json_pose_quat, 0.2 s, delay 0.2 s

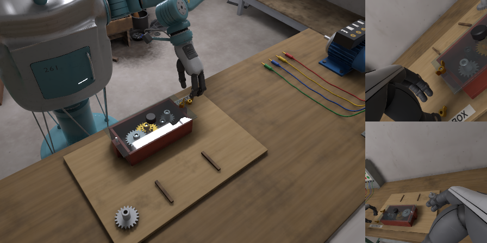R 436 -205 294, -12 82 -56, 98 0 -21, 96, tips 15 -12 123, 21 106 124, 4 106 125. L 547 264 73, 0 -1 -100, -100 -8 0, 32, tips 15 -23 125, 24 -71 125, 7 -70 125. Camera 1074 -132 655, -55 39 -74, 56 83 3
{"right": {"position": [0.436, -0.205, 0.294], "rotation": [0.391, -0.658, -0.589, -0.261], "gripper": 0.096, "thumb": [0.015, -0.012, 0.123], "index": [0.021, 0.106, 0.124], "middle": [0.004, 0.106, 0.125]}, "left": {"position": [0.547, 0.264, 0.073], "rotation": [0.001, 0.736, -0.677, 0.003], "gripper": 0.032, "thumb": [0.015, -0.023, 0.125], "index": [0.024, -0.071, 0.125], "middle": [0.007, -0.070, 0.125]}}

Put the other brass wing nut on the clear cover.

{"left": {"position": [0.548, 0.266, 0.068], "rotation": [0.001, 0.737, -0.676, 0.002], "gripper": 0.026, "thumb": [0.015, -0.028, 0.125], "index": [0.024, -0.068, 0.125], "middle": [0.007, -0.066, 0.125]}}
